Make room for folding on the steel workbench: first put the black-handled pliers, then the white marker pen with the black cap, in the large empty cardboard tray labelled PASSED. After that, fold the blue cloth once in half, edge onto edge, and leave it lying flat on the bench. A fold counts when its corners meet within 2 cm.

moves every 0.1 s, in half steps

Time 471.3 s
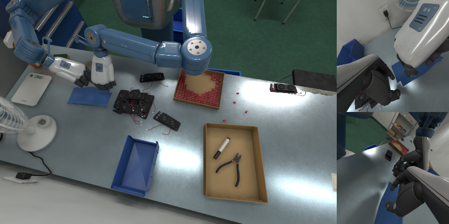C568 R378687371499600500599501488022t521536677i528597678m504562606r486558593l470555585e292642462 L409685367492597521512480597023t521464676i521403678m509438605r486442594l470444585e526617352

R504498500
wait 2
Rm499500500
hold
R501506502500502500500 L503506501
R501524502499506498500e498502507 L503522503
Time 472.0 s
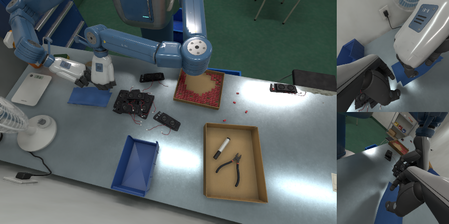C568 R379687370499600500599501487022t521536677i528597678m503562606r486558593l470555585e292642462 L409685366492598521513481597023t521464676i521403678m509438605r486442594l470444585e526618352

R503542501499510498500i500499500m499500500 L504540505
R503552501499510496500i501500500 L504552505e499526503
R503550503499508496500 L503550503500500500500
R501540502m499500500 L503538501
R503530501 L503528501
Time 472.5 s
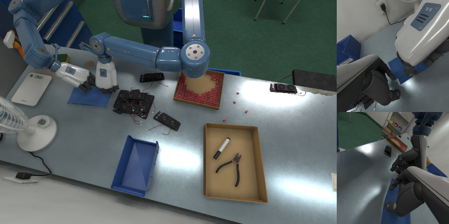C568 R379699371501600500598499481022t521536677i529597678m503562605r486558593l470555585e292645466 L409697367492597521512480597023t521464676i521403678m509438605r486442594l470444585e526623352

R503522501 L501520502
R503516501m499500500 L503516503
R501506502i498500500m501500500
Rt501508499i497497499m502500499r500500499l501500499 L503500501
Rt502519495i498486496m503500496r500500496l501500496
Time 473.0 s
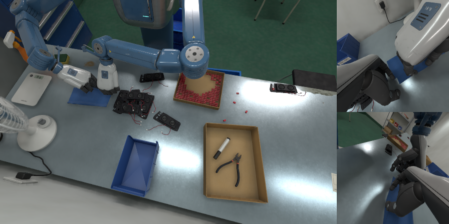C568 R379702371501600500598499481021t521537676i528597678m503561605r486558593l470555585e292646466 L409700367492598521512480597023t521464676i522404678m509438605r486442594l470444585e526626353

Rt503530491i500476492m503499495
Rt502522493i500480494m502500495r500500496l501501496
Rt500506499i498495499m502500495r500500496l501501496 Li499498500
Rt499497502i497503502m502500496r500500496 Li499497500
Rt499494503i497506502m501500496r500501496l500501497
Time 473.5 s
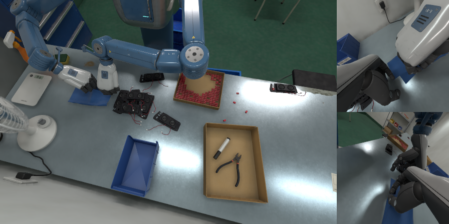C568 R379703371501600500598499481000t522558672i526581674m508561597r486557587l470557578e292646466 L409700367492598521512480597022t521464676i521404678m509438605r486442594l470444585e526626353

Rt499494503i497506502m501500496r500501496l500501497
Rt500495502i498505502m501500496r500501496l500501497
Rt499495502i498505502m501501497r499501497l500501498 Li500498501
Rt500495502m501502500r499502500l500501500
Rm500501503r500501502l500500502
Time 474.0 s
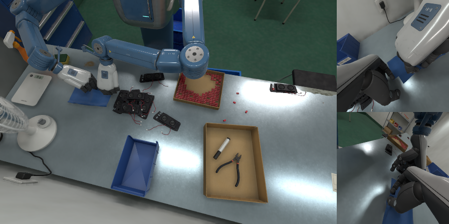C568 R379702371501600500598499481002t522552675i523588677m509562592r486559582l469558574e292646466 L409700367492598521512480597023t521464676i522403678m509438605r486442594l470444585e526626353

Rt500496501i499503501m500500505r500500504l501499503 Li499497501
Rm500500505r500499504l501498504
Rt500496501i499502501m500500503l500499502
Rt500492502i499504501m500500503r500500503l500499502
R503500501t500487502i499508501m499500507r500498504l501498504
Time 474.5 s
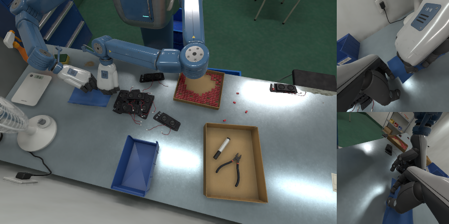C568 R379702371501600499598499481006t521549676i522591678m509562598r486558587l469557579e292646466 L409700367492598521512481597023t521464676i521403678m509438605r486442594l470444585e526625353

Rt500485501i500509500m499500508r500499507l501499506 Li499498500
R501502502t500486500i500507500m500499505r500499504l501499503
Rt500489500m500500502r500500503l500500502
R501502502t500491500i499501500l500500501
hold
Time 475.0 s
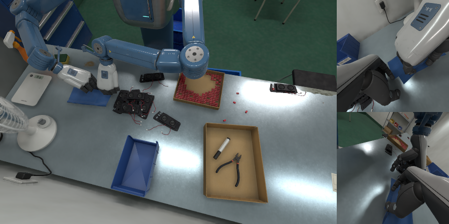C568 R379702371501600500598499481025t521534676i522599678m509561605r486557594l470555584e292646466 L409700367492598521512481597023t521465676i521403678m509438605r486442594l470444585e526626353

Rt500493501 Li500497500
Rt500498501r500500499
R501494502t500500501i500501500m500500499l501501499 L503496501
R501482502m500500498r500500498l501501498 L503492501
R496466501t500501500 L501482502
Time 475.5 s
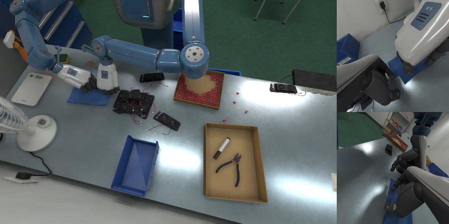C568 R379701371501600500598499481027t521532677i522599678m509562604r486557593l470556584e292645466 L409700367492598521512480597024t521465676i521401678m509438605r486442594l470444585e526625353

R490452502m500500498 L500474504i500501500
R463456503501500504500i499501500m500500502r500500502l500499502 L492472514i500502500
R434472506504500509500t500501500m500500501r500500501l500500501 L484480525
R409488507503500514500 L476488537e457492499
R401494505505500518500m500500499r500500498l500500499e489476515 L471494541i500501500
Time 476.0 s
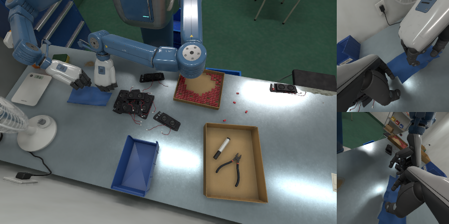C568 R366694371496600500598504481026t521533676i521600678m509562604r486557593l470556584e289640470 L406695371492597521512480597023t521465676i521402678m509438605r486442594l470444585e522623352

R408500505504500516500i500499500m500500499l500500499 L476504537
R419506505502500512500m500500499 L481512529
R445522506503500507500m500500499l501500499 L492522518
R471530502t500499500m500500502r500500502l501500502 L497520508
R494532500 L501516502
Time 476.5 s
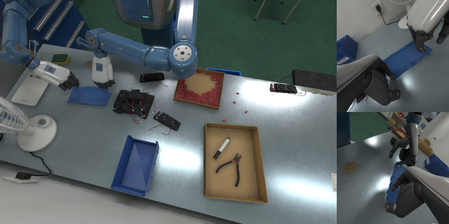C568 R348697372488599503597512481026t521534676i521599678m509561603r486557592l470556583e287637474 L401698377492598521512480597023t521465676i522402678m509438605r486442594l470444585e515625353

R503528501 L503512501
R503516501499500503500 L503506501
hold
Rt500501500
hold
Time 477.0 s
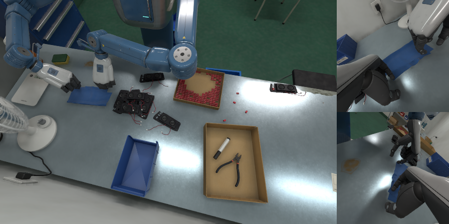C568 R348701372487599503597513481026t521533676i521599678m509561605r486557594l470556585e288639474 L401700377492598521513481597023t521465676i522403678m509438605r486442594l470444585e515626353

Ri500500501
L504500500i499500500
L511500496
L515500490
L518500487
Ri500501500 L515500488
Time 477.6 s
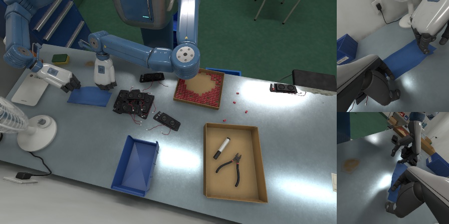C568 R348701372488599502597513481025t521534676i521599678m509561605r486557594l470556585e288639474 L404700375492598521512481597022t521465676i521404678m509438605r486442594l470444585e518626353

hold
L504500500i499498500
hold
R503498501500500500500 L503498501
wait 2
Ri499501500
Li500498501
hold
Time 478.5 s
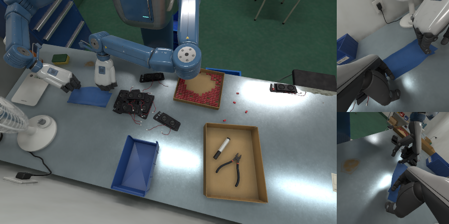C568 R348701372488599502597512481026t521534676i521600678m509561605r486557594l470556585e288639474 L404700374492598521512480597023t521465676i521403678m509438605r486442594l470444585e519626353

R501490502 L501496502
R503480501 L501490502
R513468501 L502482499i500499500
R532462501500498500500i500499500 L504472499i500501499
R560470501499494496500 L510474488
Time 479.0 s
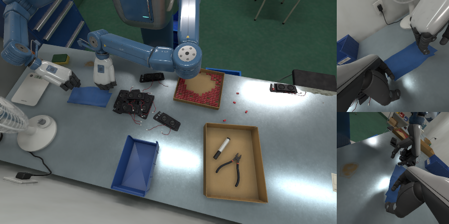C568 R352695372488599502598512482026t521534676i521600678m509561605r486557594l470556585e288638473 L405696374492597521513480597023t521465676i522402678m509438605r486442594l470444585e519625353

R586488501498488490500 L520480473
R601504502499486487500 L524496463
R603510501499484487500 L523508464
R582516501498488490500 L516518475
R552526502e511520479 L508520488e510508503
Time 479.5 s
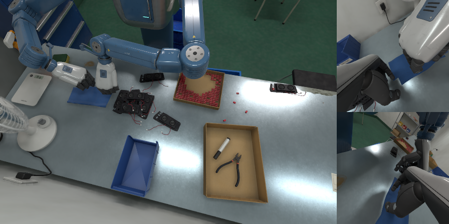C568 R373697372496600501600504492026t521534676i521600678m509561605r486557594l470556585e292645464 L409697366492597521513480597023t521465676i522403678m509438605r486442594l470444585e526624352

R524532502 L503518501e498506501
R507532502 L501514504
R503522501 L503508501
hold
Ri500501500 L503502501
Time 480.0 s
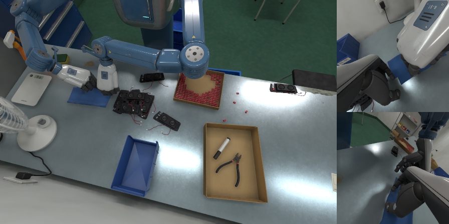C568 R377702372498600500600502493025t521534676i521598678m509561605r486557594l470556585e293646464 L409700366492598521512480597023t521465676i522403678m509438605r486442594l470444585e526625353

hold
hold
R498506501500500500500i500503501 Li499499501
R496506501499500498500 L501502504
L499502509
R499506503500500500500t500499500 L498502516
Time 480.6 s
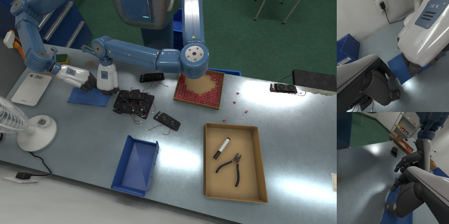C568 R376702372500600499600500493025t521534676i522599678m509561605r486557594l470556585e292647465 L409700367492598520512481597023t521465676i521404678m509438605r486442594l470444585e526625353

Ri499503500 L495502521i500498500
L495504521
L495504521
Rt500498501 L495502521
L495502521i499498501
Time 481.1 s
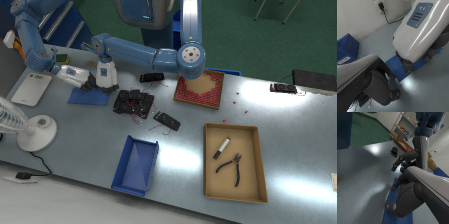C568 R376702372500600500600500493025t521534676i521600678m509562605r486557594l470556585e292647465 L407700371492598520512481597023t521465676i521403678m509438605r486442594l470444585e523626353

Ri499503501 L496502519
Rt500497501 L499502513
Ri499502501
hold
Rt500497500 L501504502i500499500
R501506502
Rt500497500
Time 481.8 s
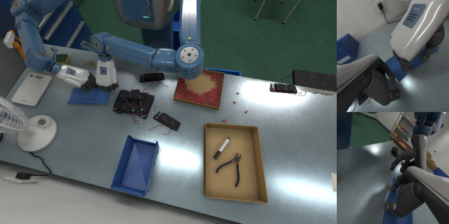C568 R376702372500600500600500493026t521534677i521599678m509561605r486557594l470556585e292647465 L406700373492598520512481597023t521465676i521403678m509438605r486442594l470444585e521627353

hold
Rt501497500
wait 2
R501494502 L501498504
R499480503i500503500 L501492504i500501500
R488462502501502504500t500500501 L501482502r500500499
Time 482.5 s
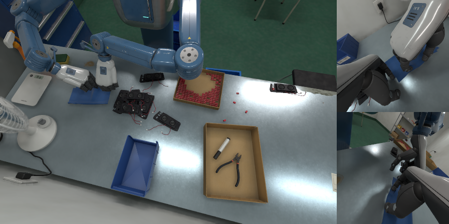C568 R376701372500600500600500493029t522531676i521602679m509561605r486557594l470556585e292646465 L406700373492598520512481597023t521465676i521402678m509438605r486442594l470444585e521627353

R473450502501504504500t499502500i500499499 L503472501500498500500m500500499l500500499
R451460501500506506500i500498500 L503466501496490501500t500498501i500502500m499500500r500501500l500501500e491482499
R436480501502510510500i500498500 L502468499492478501500t500500501r500500499l500500499e476482498
R436492501502510512500t500501500 L498474494490470502500t500499500i500502500m500500499
R445496502502510510500 L496486491487466501500t500498500m500500501r499500500l500499500
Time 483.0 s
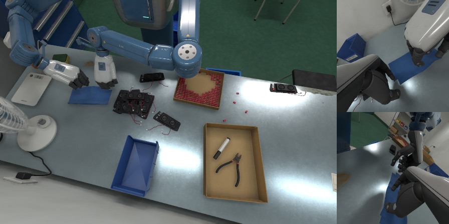C568 R365694372495600501599505488027t521533677i521600678m509561605r486557594l470556585e289641469 L406694373489598516503484599022t521464677i522404678m508438605r486443593l470445584e518623352

R455494500502508510500 L495490487487464501500i500501500r500500501e451500506
R456496502502506510500 L496498489487462499500t500499500m500500501r500500501e444482504
R458496501501506508500 L496500489487464499500e442468505
R456496502500506506500 L495502487487466499500e446478505
R458492501 L494496485489472500500e457482506
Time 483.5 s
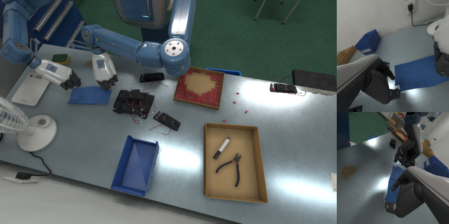C568 R351693372488599503597512481026t521533677i521600678m509561605r486557594l470556585e288636473 L404692368486599501470495595019t521462677i522405678m509438605r486443594l469444584e506619353

R462496502 L496500489494480500500e467482504
R479498502 L497498493496490500500
R494496500
R503496501
L505498502500500500500
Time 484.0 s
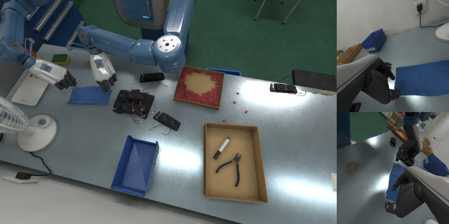C568 R346693372487599502597513481026t521533677i521600678m509561605r486557594l470556585e287636474 L403692366486599496461498592019t521462677i522405678m509438605r486443594l469444584e502616354

hold
L504508500500502500500
L506524500500506500500
L509536501500508500500
L507534502
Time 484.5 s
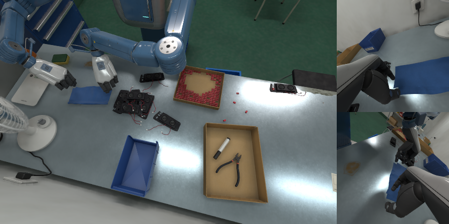C568 R346693372487599503597513481026t521533677i521600678m509561605r486557594l470556585e287636474 L404697366486599497464498593019t521462677i522405678m509438605r486443594l469444584e503618354

L504528500498504501500
L503524501
L503518501e496506501
hold
Li499499500
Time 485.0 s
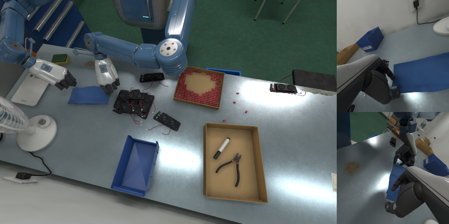C568 R346693372487599502597513481026t521533677i521600678m509561605r486557594l470556585e287636474 L405702366486599496466499594019t521462677i522405678m509438605r486443594l469444584e503620354

hold
hold
L504506505t500498500i500502500
L505508507t501493499i501506499m500500499
L507508508t502479494i503521494m500500496r500500497l501500497
L507508508t503465488i505534488m500500495r500500496
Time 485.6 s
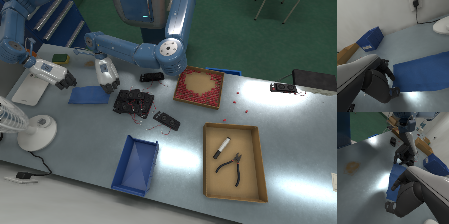C568 R346693372487599503597513481026t521533677i521600678m509561605r486557594l470556585e287636474 L405702366486599496466499594013t522458676i522409677m509438605r486443594l469444584e504621354

L507504506t503464485i506534485m500500495r500500496l501499496
L505498507t502474489i504523489m500500495r500500496l501499496
L507498506t502475489i504523489m500500496r500500496
L507498506t502475489i504525488m500500496r500499496l501499497
L507500506t501476489i500524488m500500496r500499496l500499497
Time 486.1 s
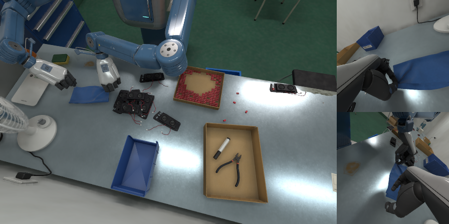C568 R346693372487599503597513481026t521533677i521600678m509561605r486557594l470556585e287636474 L406703368486599496466499594000t524439671i528426673m509438596r486443586l470443578e504621354

Lt502474489i501526488m500500496r500499496l500499497
L504500505t503474489m500500496r499499496l500499497
Lt503475490i503526488m500499496r499499497l500499497
Lt503479492i503522491r499499497
Lt502484494i502517493m500498498r500498498l500499498
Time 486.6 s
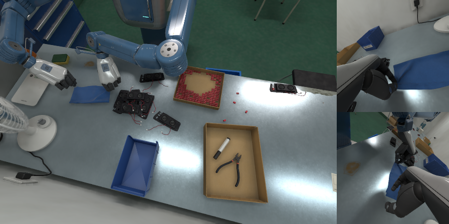C568 R346693372487599503597513481026t521533677i521600678m509561605r486557594l470556585e287636474 L406702368486599496465499594000t522440673i526426675m509437590r486441581l469441573e504621354

Lt501489497i500511496
L501502502t501494499i499506498r500498499
Lt501497500i500502500
Lt501500500i500501500
Lt501501501i500499501
Lt500502501i499498501m500501502r500500502l501501502
L503504501504500500500t500503501i499497501m500500503r500501502
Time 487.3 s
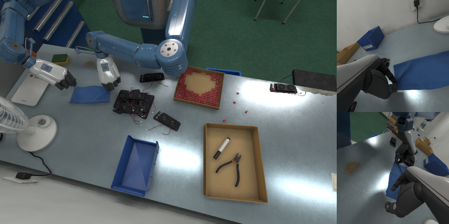C568 R346693372487599503597513481026t521533677i521600678m509561605r486557594l470556585e287636474 L406702368486599496466499594000t521443675i524425676m509436589r486439580l469440572e504621354

L503504501511500502500t500506501i499493501m500499505r500502506l501502505
L503502501517502504500t500510502i498490502m500501506r500505507l501503508
L501500502518504508500t500510501i498489502m499502512r500502509l500502505
L501500504518502508500t500507501i498488503l501503505
L501500504515502505500t500503500i498488502m500500507r500499505l501501504
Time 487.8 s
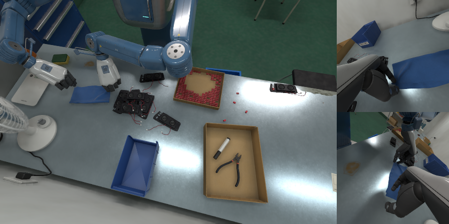C568 R346693372487599503597513481026t521533677i521600678m509561605r486557594l470556585e287636474 L406701369482598508467487594004t521454676i523419677m509438602r486443590l469444580e510623353

L500500504510502503500i498489502m500500503r500500503
L498500507i498489502
L498500507i498490502l500500501
L498500507
L498500507i499492502
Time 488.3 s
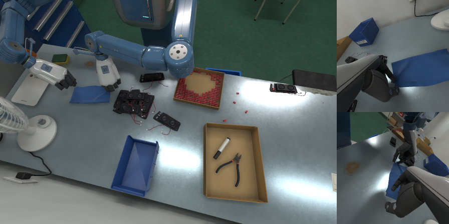C568 R346693372487599503597513481026t521533677i521600678m509561605r486557594l470556585e287636474 L405701370481597512468483593008t521455676i522412678m509438605r486443593l470445584e511623353

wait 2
Li499495501
hold
Li499496501
L501494502e502496499
L503484501i499497501e504490499
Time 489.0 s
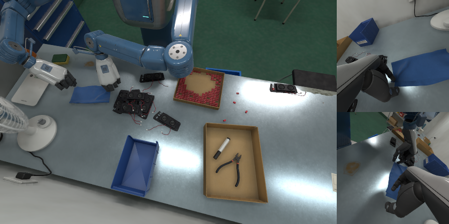C568 R346693372487599503597513481026t521533677i521600678m509561605r486557594l470556585e287636474 L405700371481597512468483593011t521455676i521408679m509438605r486443593l470445584e511623353

L503474501503506501500e507482497
L508470503505512502500i500503499
L513474506507516502500i501504499
L519480506504514500500i501504499
L515490507503510501500
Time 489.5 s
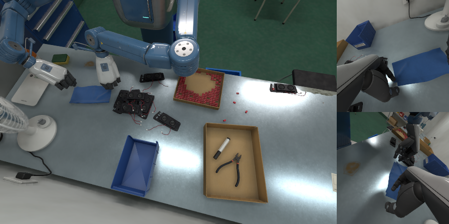C568 R346693372487599503597513481026t521533677i521600678m509561605r486557594l470556585e287637474 L407695372482597517478479595009t521455676i522412678m509438605r486443593l470445584e516619352

hold
hold
hold
hold
L503508503
L504518505
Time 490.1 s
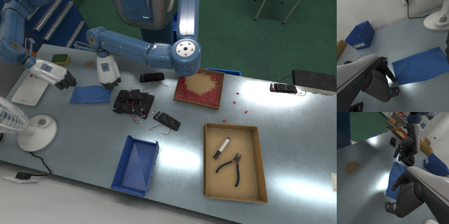C568 R346693372487599503597513481026t521533677i521600678m509561605r486557594l470556585e287637474 L408695372481597517479479595009t521455676i522412678m509438605r486443593l470445584e518619352

L504524505
L501520504
L501518502
L503516501500500500500
L503510501
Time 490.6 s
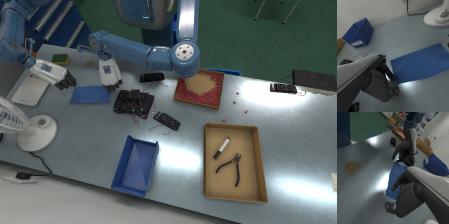C568 R346693372487599503597513481026t521533677i521600678m509561605r486557594l470556585e287637474 L408701372481597517479479595008t521455676i522413678m509438605r486443593l470445584e517623352

L503502503
L502500510i499499500
L500500517
L500500523e485498501
L500500523i499498501
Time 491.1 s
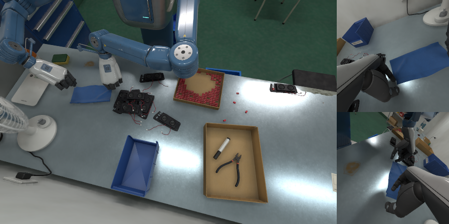C568 R346693372487599503597513481026t521533677i521600678m509561605r486557594l470556585e287637474 L408701375481597517478479595008t521455676i522414678m509438605r486443593l470445584e516623352

hold
L501500508
hold
Li499498500
hold
R497494503 L501498504
R488486507 L501492504
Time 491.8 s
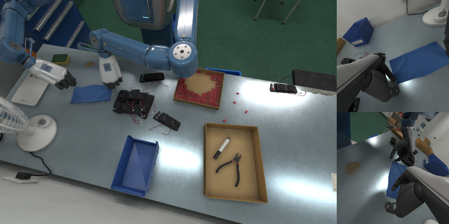C568 R346693372487599503597513481026t521533677i521600678m509561605r486557594l470556585e287637475 L407701376481597517478479595008t521455676i522413678m509438605r486443593l470445584e515623352

R476478509 L501484504500498500500t500497500i500503500
R466472513e495482515 L501476504499494498500t500495500i501505500
R466474513e495482515 L501476504497484497500i501505500
R474478510e497486508 L501480504492472497500t500496500i501504500
R481484507 L501488504489466494500t500499500i500501500
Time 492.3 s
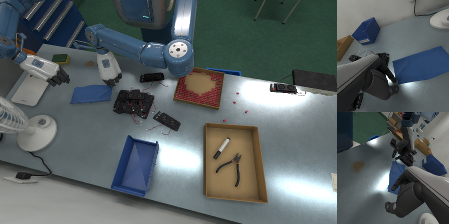C568 R338688374488599502597513481026t521533677i521600678m509561605r486557594l470556585e286632479 L407696377481597512465482592000t521449677i523418678m509438605r486443593l470445584e511621353

R485486506 L499488503489462494500i500501500m500500499r500500499l500499499e436474507
R488486507 L498490501488462492500t500498500i500501500m500500501r500500501l500500501e431460509
R488486507e501500497 L497492499488462492500t500499500m500500499r499500500l501500500e428446513
R487486505e500496500 L497494497488462492500m500500501r500500501l501500501e427444517
R487488505 L496496495489462494500e432442517
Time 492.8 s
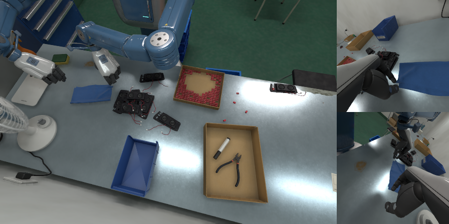C568 R334685375487599502597513481026t521533677i521600678m509561605r486557594l470556585e285631481 L407695375485599497437493577000t522448677i523419678m509438605r486443594l470445584e495612355

R488488507e499496498 L497496497491468493500t500499500e440462516
R488486507 L497498497493474494500
R491492505 L499500498496484495500
L499496496497492499500
hold
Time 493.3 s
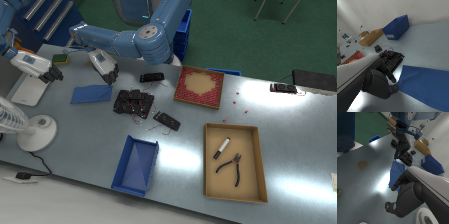C568 R331683376487599502597513481026t521533677i521600678m509561605r486557594l470556585e285630482 L406695374489599490425498566000t522447677i523419678m509438606r486443594l470445585e486607358

hold
hold
L500502500500496500500e499534498
L499508498502490499500e506566498
L501510497e504564500
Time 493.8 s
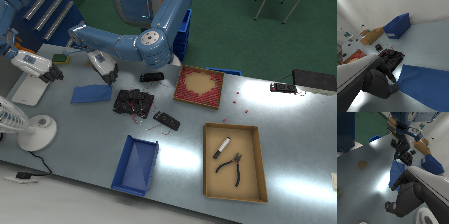C568 R331683376487599503597513481026t521533677i521600678m509561605r486557594l470556585e285630482 L405696374490599491422498563000t522447677i523419678m509438606r486443594l470445585e487613358

Re502500493
hold
hold
hold
hold
hold
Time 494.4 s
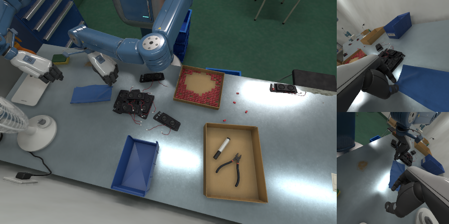C568 R331683376487599503597513481026t521533677i521600678m509561605r486557594l470556585e285629482 L406696374490599491422498562000t522447677i523419678m509438606r486443594l470445585e487617358

L504502500501502497500t500499500i500501500m500500499r500500499e494488502
Re500502496 L504504500505504496500m500500498r500500498l500500499e494476502
L504506500506506493500m500500499r499500500l500500499
L504510500508508493500i500501500r500500499
L502506499507508495500m500500501r500500501l500500501
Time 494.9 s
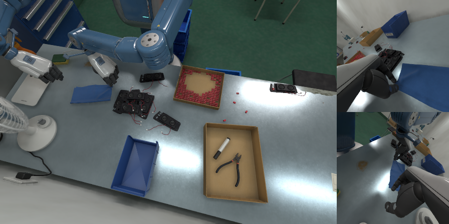C568 R331683376487599503597513481026t521533677i521600678m509561605r486557594l470556585e285629482 L406698374494600495424499565000t522446676i523420678m509438604r486443593l470445584e487614358

L502508499503504497500
L503512501
L503512501500500500500
L503514501
L503512501
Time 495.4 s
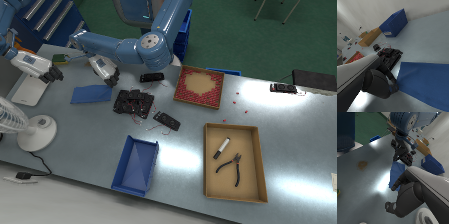C568 R331683376487599503597513481026t521533677i521600678m509561605r486557594l470556585e285629482 L406702373495600497425499567000t522447677i523421678m509438605r486443594l470445585e487616358

L503508503
hold
hold
L503506503500498500500t500497500i500503500
L504508505500494500500t499495500i500504500
L505508507502492499500i500504500
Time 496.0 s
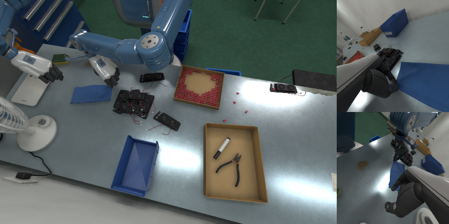C568 R331683376487599503597513481026t521533677i521600678m509561605r486557594l470556585e285629482 L407702373496600496425499566000t522445677i523423678m509438605r486443594l470445585e486617358

L507508506502490499500t500496500i501504500
L506508504502492499500t500496500i501504500
L506508504500492500500t500495500i501505499
Lt499494500
Lt500492497i501508497m500500499r500500499l501500499
